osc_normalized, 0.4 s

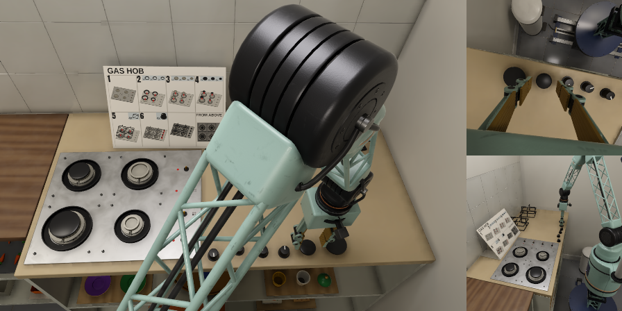R 450 -475 52, 0 2 -100, -9 100 2, 70. Camera 30 -202 1005, 61 -4 -79, -3 -100 3

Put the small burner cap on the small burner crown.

[-0.004, -0.006, -0.025, 0.000, 0.000, 0.000, 0.21]
